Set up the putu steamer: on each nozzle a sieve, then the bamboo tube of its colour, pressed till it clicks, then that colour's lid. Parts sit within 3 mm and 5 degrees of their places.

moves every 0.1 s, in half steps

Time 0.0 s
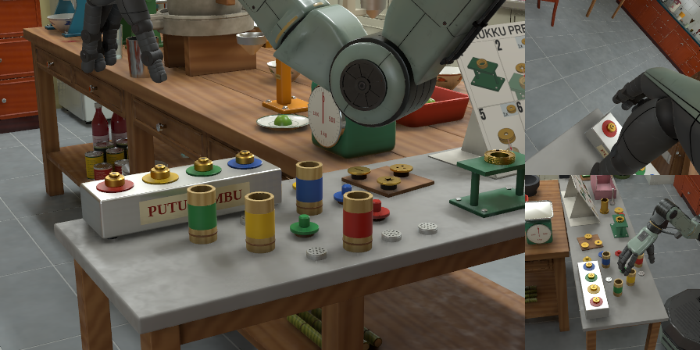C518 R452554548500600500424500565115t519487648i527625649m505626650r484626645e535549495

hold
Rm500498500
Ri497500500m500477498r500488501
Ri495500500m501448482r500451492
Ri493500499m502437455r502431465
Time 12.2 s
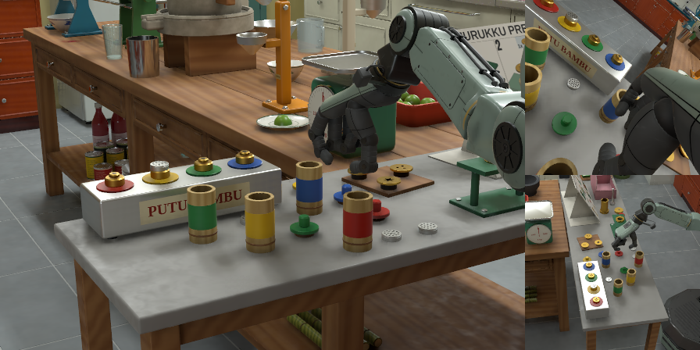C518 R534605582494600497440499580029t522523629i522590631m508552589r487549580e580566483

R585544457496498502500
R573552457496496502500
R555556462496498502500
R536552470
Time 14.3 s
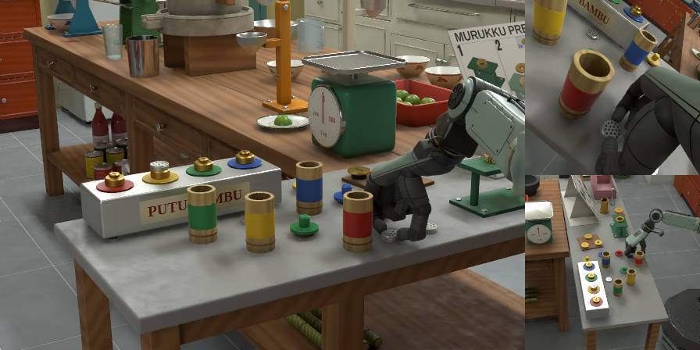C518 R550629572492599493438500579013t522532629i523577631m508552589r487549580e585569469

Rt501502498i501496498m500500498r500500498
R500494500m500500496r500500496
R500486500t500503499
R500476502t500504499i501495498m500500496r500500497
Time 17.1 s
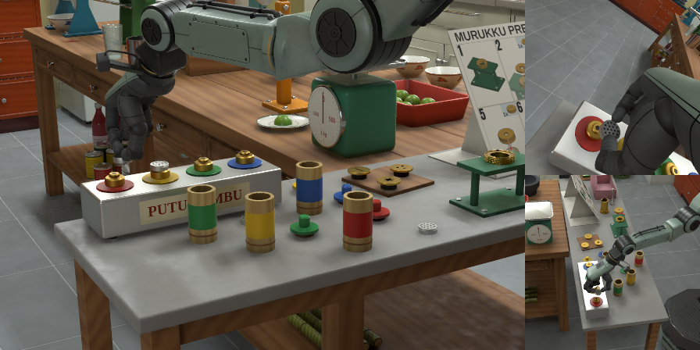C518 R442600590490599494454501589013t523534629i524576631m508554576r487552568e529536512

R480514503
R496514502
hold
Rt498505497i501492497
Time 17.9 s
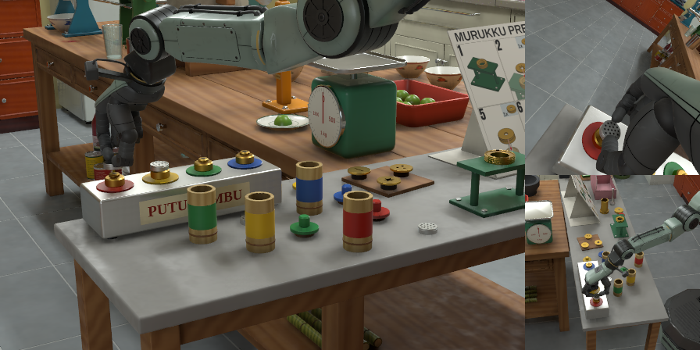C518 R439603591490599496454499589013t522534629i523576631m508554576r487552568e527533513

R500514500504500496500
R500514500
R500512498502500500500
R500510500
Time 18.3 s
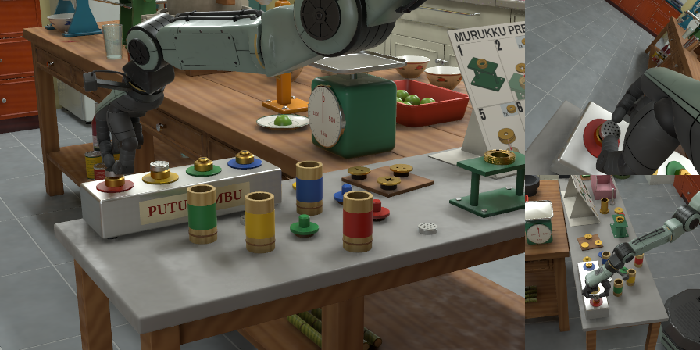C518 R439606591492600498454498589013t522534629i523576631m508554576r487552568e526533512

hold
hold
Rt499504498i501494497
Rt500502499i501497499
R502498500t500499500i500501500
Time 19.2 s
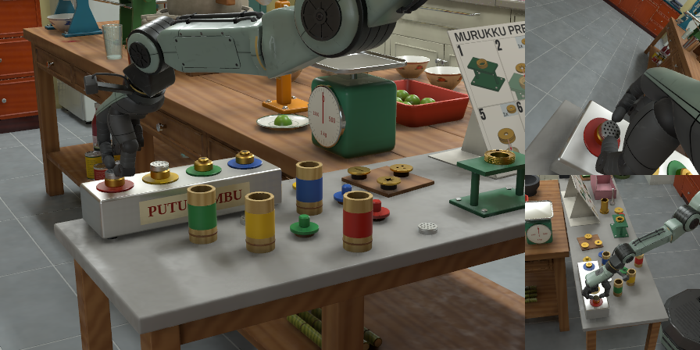C518 R439606591492600498454498589015t522532629i523578631m508554576r487551569e526533512

Rt500492500i499509499m500500507r500499506
Rt499492501i499509499m500500507r500499506
Rt500495500m500499506r500498505
Rt500499499m500499505r500499504
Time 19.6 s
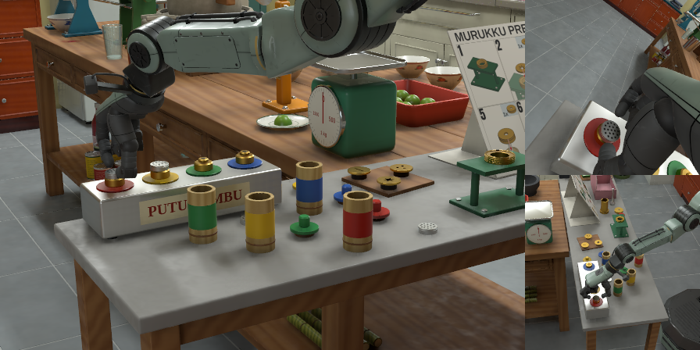C518 R439606591492600498454498589030t521522630i522589630m508553586r487549577e526533512

R500496500r500499503
R500488500m500500502
R504478498
R514470499500504500500
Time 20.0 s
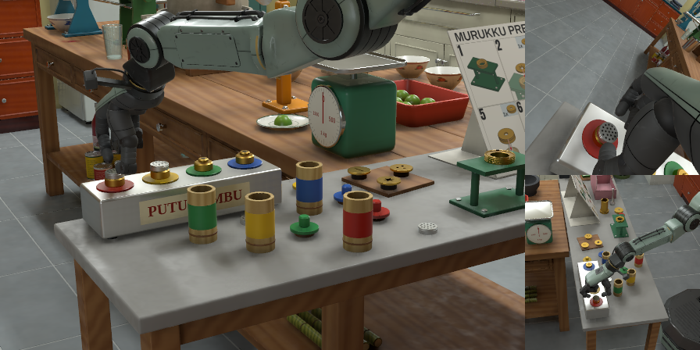C518 R439604591492600498454498589029t522523629i522590630m508552589r487548580e527534512

R530470498498506500500
R554482496498508500500
R573494493500510500500
R589502492500510500500
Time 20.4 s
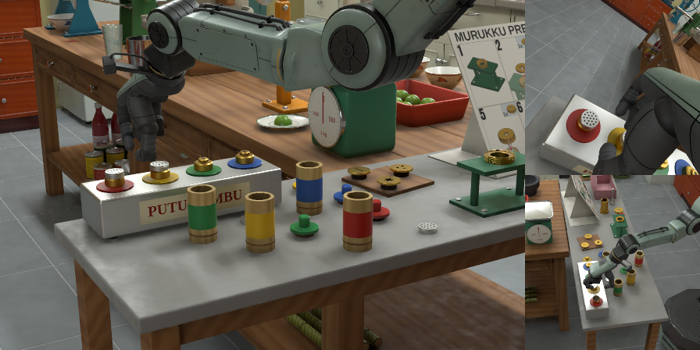C518 R450599590491600499460498592029t522523628i522590630m508552590r487548580e536544507

R601502493498512500500
R609502491498514500500
R611504491498516500500
R611504491498518500500
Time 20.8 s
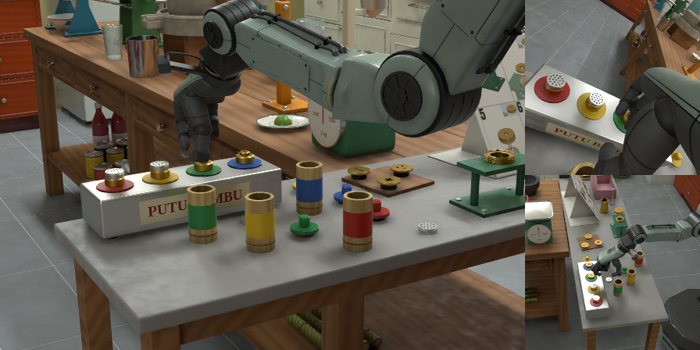C518 R473599588490600499470498595029t522523628i522590630m508552590r487548580e551555499

R611504491498518498500
R611506491498516498500
R609506491498516500500
R609506491498518500500
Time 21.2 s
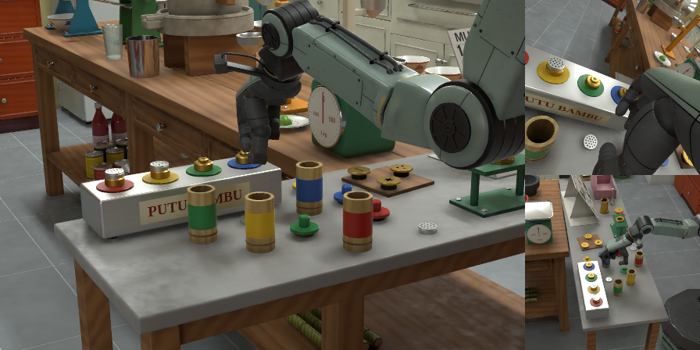C518 R498600586490599500482499598029t522523628i522590630m508552590r487548580e564562490

R611504491500518498500
R611504491500518498500
R611506491498518500500
R609510491498518500500
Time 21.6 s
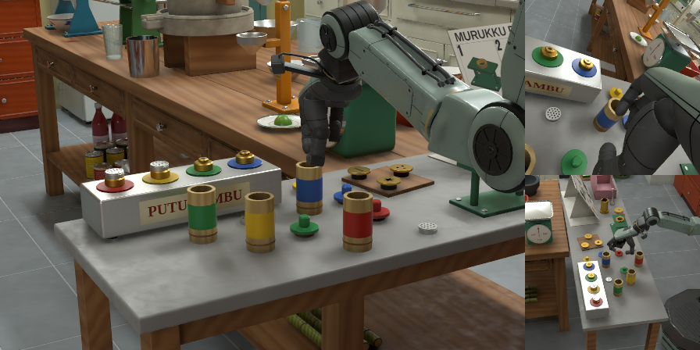C518 R522601584489599501496499600029t522523628i522590630m508552590r487548580e575566481

R609514491498518498500
R607520489500518498500
R605528487500518498500
R601538485498516498500
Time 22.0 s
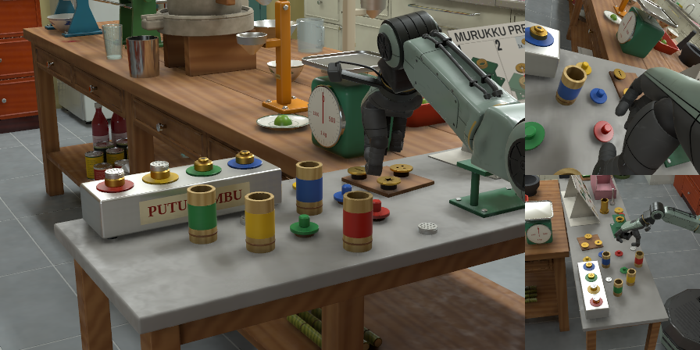C518 R546605582489599502509499600029t522523628i522590630m508552590r487548580e582568472

R595548482500514500500
R581556483500512500500
R561558484500510498500
R539548491500508498500
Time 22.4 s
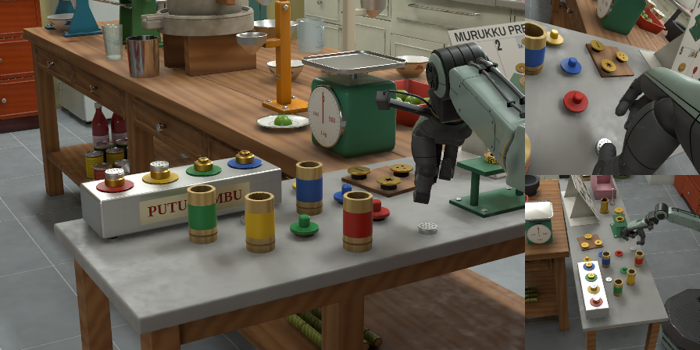C518 R564616579489599502518500598029t522523628i522590630m508552590r487548580e585569463

R518536495500506498500
R506520498
hold
hold
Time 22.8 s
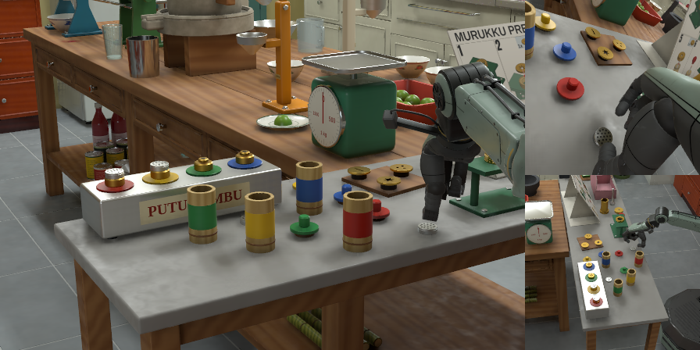C518 R566621578490599502521500598029t522523628i522590630m508552590r487548580e586569462

R500514500i500499500
R500530500t500503500i500496500
R500534500t501504500i501495500
R500528500i501495500
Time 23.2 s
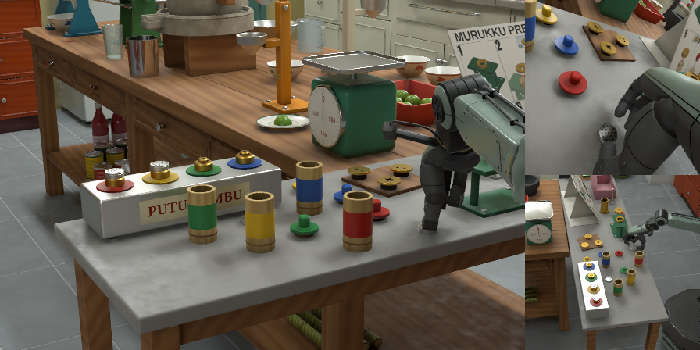C518 R566626578490599502521500598026t522525629i522587630m508552590r487548580e586569462

R500518500t500504500i500495500
R500508500i501495500
Rt500503500i501495500
R500500500t500503500i501495500
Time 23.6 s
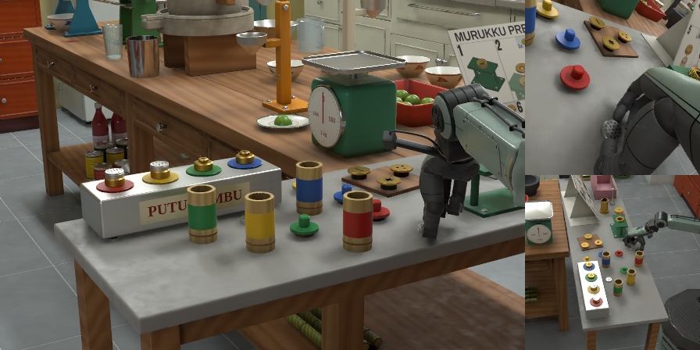C518 R566629578490599502521500598018t522530629i523580630m508552590r487548580e586569462

Rt500503500i500495500
Rt500503500i500495500
R500500500t500499500i499500500
Rt500501499i500498499m500500499r500500499
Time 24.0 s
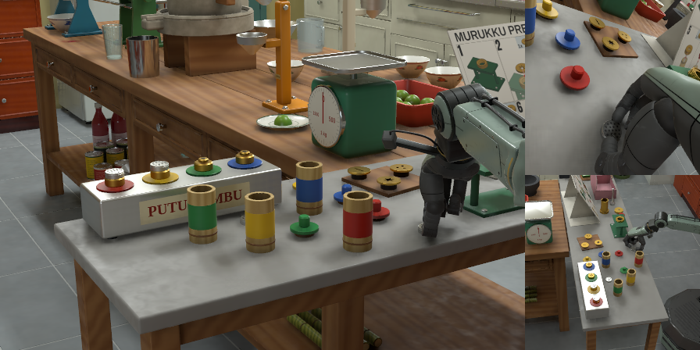C518 R566629578490599502521500598014t522531629i523577631m508552590r487548580e586569462

R500500500t500503499m500500496r500500497
R500494500t500504499i501496499r500500496
R500486500m500500496r500500496
R498476502t500503499i501495499m500500496
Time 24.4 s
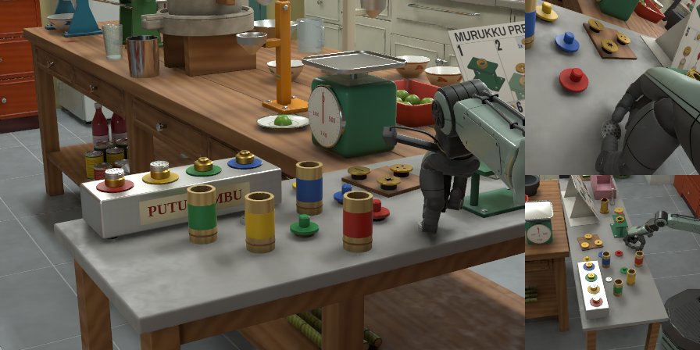C518 R566627578490599502521500598012t522533629i524576631m508553585r487548575e586569462

R492468503t500504498m500500496r500501497
R473458514500502500500i501494498m500500496r500501497
R452454527
R433450538t500505497i501492496m500501497r500501497
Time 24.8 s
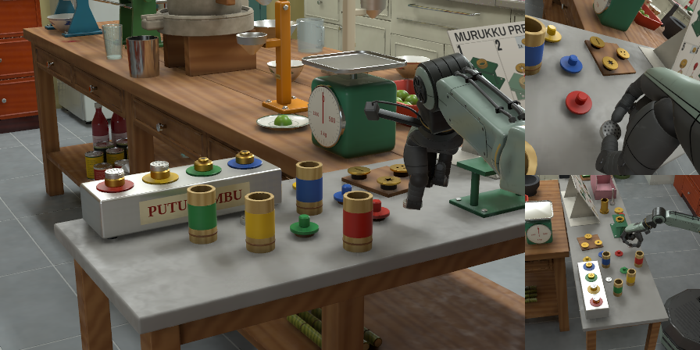C518 R558617582490599503522500598012t522534629i524576631m508553580r487549572e585569466

R423450543
R417452547500502502500m500501497r500501497
R415452547
R415456547m500500498r500501498
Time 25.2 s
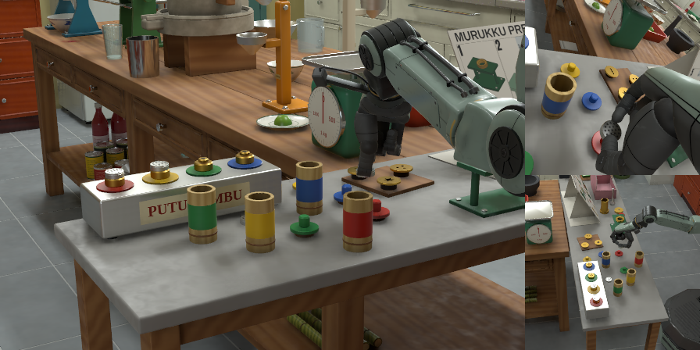C518 R540607592490599503523500597012t522534629i523576631m508554577r487551569e578567481

R415460548500502500500
R413466548
R411474550
R409482550500502502500
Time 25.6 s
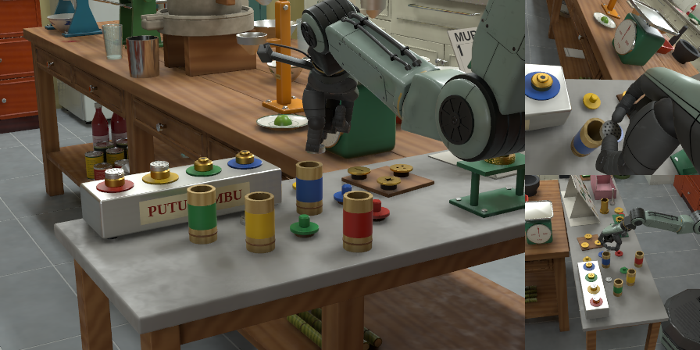C518 R522601602490599502524500597012t522534629i523576631m508554576r487551568e566561496

R409486550
R408492552
R410496552502502500500
R421502545
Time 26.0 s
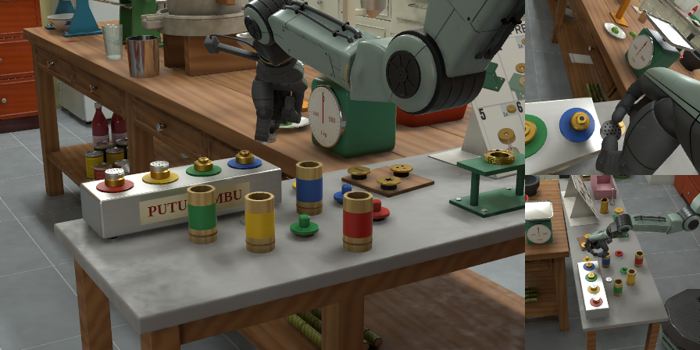C518 R500599614490599502526500597012t522534629i523576631m508554576r487551568e553550510

R436508536
R459514521
R483516511
R498512504
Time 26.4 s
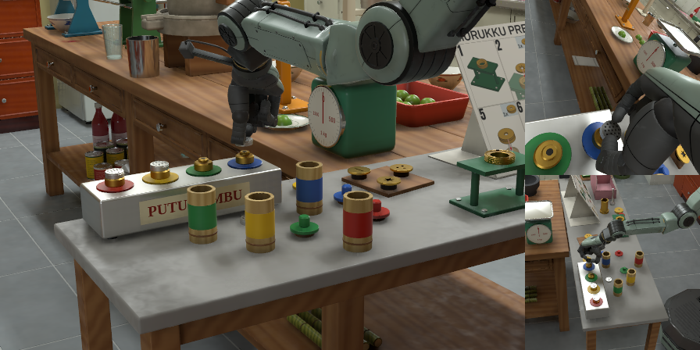C518 R492602619490599503526500597012t522534629i523576631m508554576r487551568e545542517

hold
hold
R502508500
R502514500
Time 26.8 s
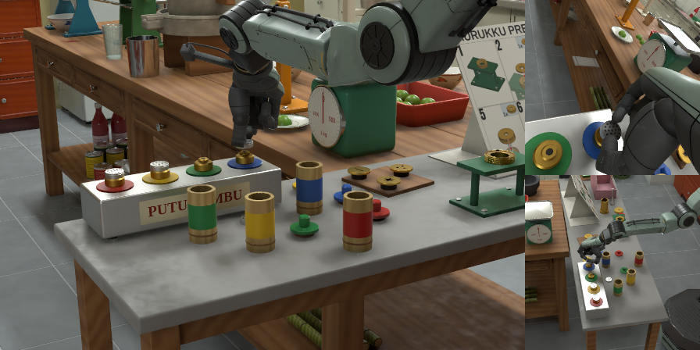C518 R492603619490599503526500597012t522534629i523576631m508554576r487551568e545543517

R500516500
R500516500
R500512500
R500508500
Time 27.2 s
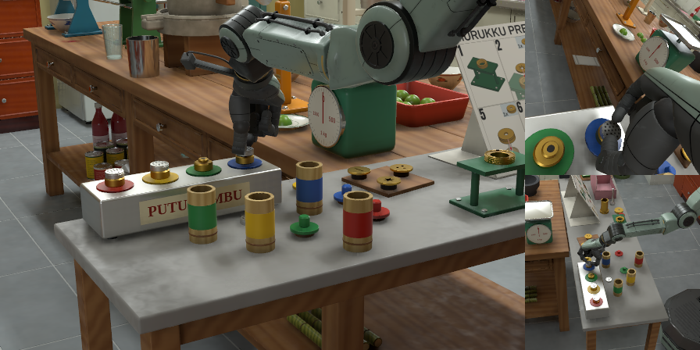C518 R492606619490599503526500597012t522534629i523576631m508554576r487551568e545542517

R500504500
hold
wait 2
Rt500504498i501494498
R500500500t500501499i500498499
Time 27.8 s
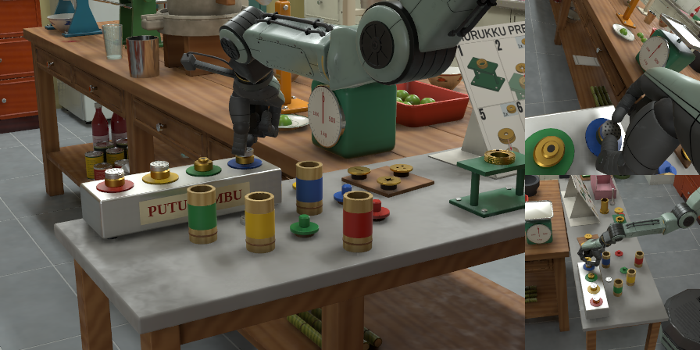C518 R492606619489599503526500597012t522534629i523576631m508554576r487551568e545542517

Rt500499500i500501500
hold
Rt500498500i500501500
Ri500502500
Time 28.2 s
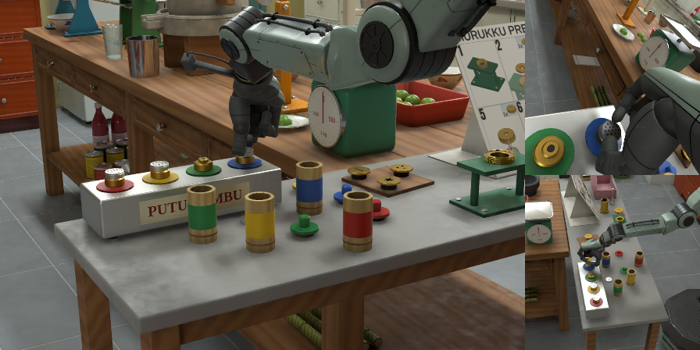C518 R492607619490599503526500597014t522532629i523577631m508554576r487551568e545542517

Rt500497500i499503500
R500498500t500494500i499507500m500499506r500498505
Rt500491501i499510499m500498509r500499506
Rt499493501i499509500m500498509r500499506
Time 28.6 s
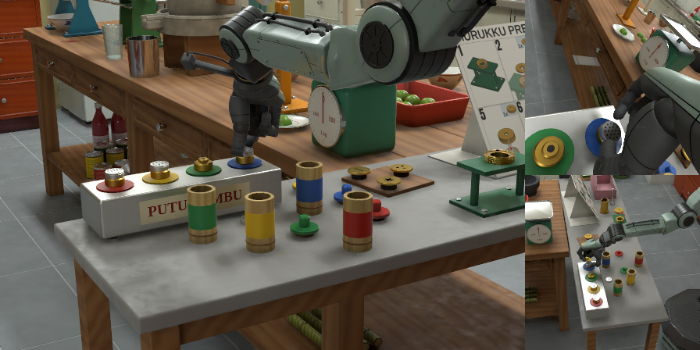C518 R492606619490599503526500597024t522526629i522585631m508552582r487550572e545542517

Rt499497499i499505500m500500507r500499507
Rt500500499
R500496500t500503499i500497500m500501503r500499504
R500486500t500501500i500499500
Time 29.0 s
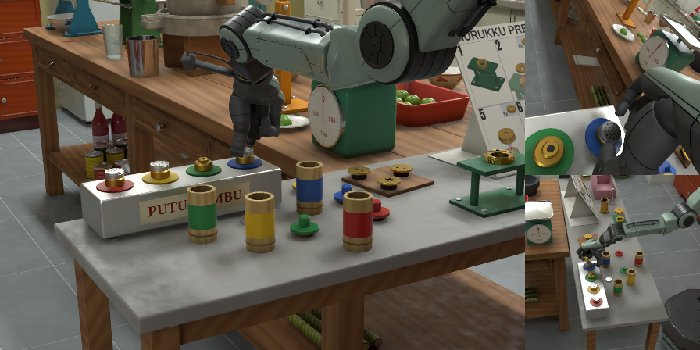C518 R492606619490599503526500597028t522523629i522589631m508552589r487548579e545542517

R500478496500502502500t500503499i500497499m500500499r500500499
R503472488502506502500t500502500i500498500m500500501r500500501
R508474470504514504500i500498500m499500500r500501500
R512488445503522508500m500500501r500500501
